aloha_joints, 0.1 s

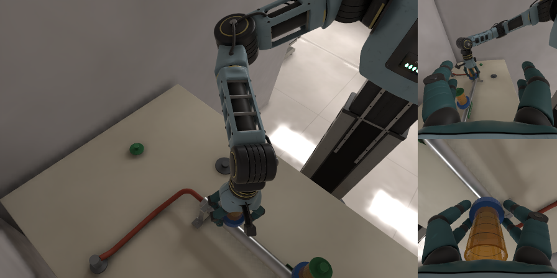R joints 64 42 -74 86 -108 86 -91, 520 -221 120, 0 0 -100, 67 -74 0, 52, tips 19 -34 130, 19 34 131, -19 34 131, -19 -34 130. L joints 16 19 1 107 -72 92 -153, 423 93 343, -9 -99 -7, -99 10 -10, 112, tips 19 66 131, 19 -66 131, -19 -66 131, -19 66 131. Torso joints 820. Base. Camera 797 -167 753, -53 -28 -80, -55 83 8
[0.282, 0.326, 0.025, 1.868, -1.263, 1.612, -2.678, 1.00, 0.019, 0.066, 0.131, 0.019, -0.066, 0.131, -0.019, -0.066, 0.131, -0.019, 0.066, 0.131, 1.125, 0.740, -1.300, 1.495, -1.891, 1.507, -1.585, 0.47, 0.019, -0.034, 0.130, 0.019, 0.034, 0.131, -0.019, 0.034, 0.131, -0.019, -0.034, 0.130, 0.820, 0.000, 0.000, 0.000]

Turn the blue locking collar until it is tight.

[0.282, 0.326, 0.025, 1.868, -1.263, 1.613, -2.678, 1.00, 0.019, 0.066, 0.131, 0.019, -0.066, 0.131, -0.019, -0.066, 0.131, -0.019, 0.066, 0.131, 1.162, 0.746, -1.353, 1.495, -1.863, 1.486, -2.274, 0.47, 0.019, -0.034, 0.130, 0.019, 0.034, 0.131, -0.019, 0.034, 0.131, -0.019, -0.033, 0.131, 0.820, 0.000, 0.000, 0.000]
